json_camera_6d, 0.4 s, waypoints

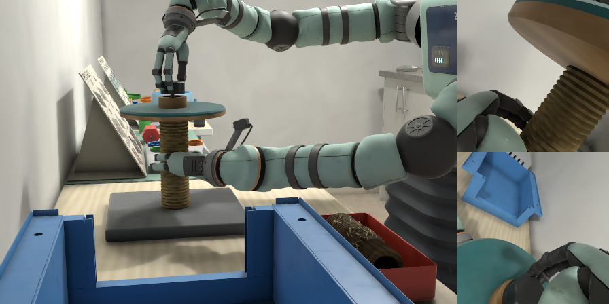R -103 -125 1137, 1 98 19, -40 18 -90, 37, tips 13 13 105, 19 62 105, 4 63 105. L -103 16 1158, -30 -2 95, 95 -4 30, 47, tips 13 -8 105, 17 -68 105, 3 -68 105. Base. Camera 1152, -1 -98 -19
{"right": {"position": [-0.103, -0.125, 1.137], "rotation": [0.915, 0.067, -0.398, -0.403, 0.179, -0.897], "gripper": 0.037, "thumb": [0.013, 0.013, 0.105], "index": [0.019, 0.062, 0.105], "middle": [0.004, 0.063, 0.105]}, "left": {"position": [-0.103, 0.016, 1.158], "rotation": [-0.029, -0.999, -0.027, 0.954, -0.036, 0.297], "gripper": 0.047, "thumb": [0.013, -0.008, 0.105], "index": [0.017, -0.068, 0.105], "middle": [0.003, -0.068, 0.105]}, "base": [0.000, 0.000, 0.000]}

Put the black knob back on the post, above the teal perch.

{"right": {"position": [-0.103, -0.124, 1.137], "rotation": [0.288, 0.176, -0.941, -0.958, 0.066, -0.280], "gripper": 0.022, "thumb": [0.015, 0.045, 0.096], "index": [0.017, 0.042, 0.099], "middle": [0.004, 0.052, 0.101]}, "left": {"position": [-0.102, 0.015, 1.157], "rotation": [-0.024, -0.999, -0.025, 0.954, -0.030, 0.298], "gripper": 0.032, "thumb": [0.012, -0.037, 0.099], "index": [0.017, -0.051, 0.102], "middle": [0.004, -0.057, 0.102]}, "base": [0.000, 0.000, 0.000]}
